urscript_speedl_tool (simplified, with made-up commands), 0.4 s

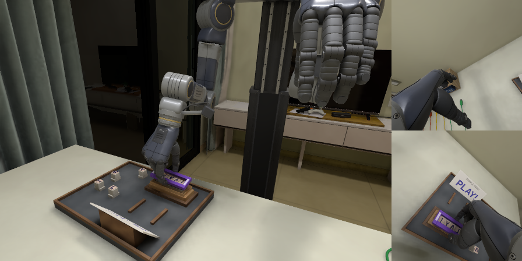R -66 321 523, 11 96 25, -51 27 -82, 21, tips 16 21 124, 16 69 126, 7 45 63, -10 42 56, -22 42 51. L 145 41 297, 0 100 0, 31 0 95, 96, tips 15 12 123, 21 -106 124, 4 -106 125, -13 -107 122, -28 -104 102. Base. Camera 395, 1 34 94, 100 -2 0

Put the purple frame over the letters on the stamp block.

right: speedl(in_tool([0.001, -0.002, 0.013, -0.54, 0.01, 0.01]), a=5)
right: rq_move(240)
right: set_thumb([0.000, 0.000, 0.000])
right: set_index([0.000, 0.000, 0.000])
right: set_middle([0.000, 0.000, 0.000])
right: set_ring([0.000, 0.000, 0.000])
right: set_little([0.000, 0.000, 0.000])
left: speedl(in_tool([0.000, 0.000, 0.000, 0.00, 0.00, 0.00]), a=5)
left: rq_move(0)
left: set_thumb([0.000, 0.000, 0.000])
left: set_index([0.000, 0.000, 0.000])
left: set_middle([0.000, 0.000, 0.000])
left: set_ring([0.000, 0.000, 0.000])
left: set_little([0.000, 0.000, 0.000])
set_base([0.000, 0.000, 0.000])
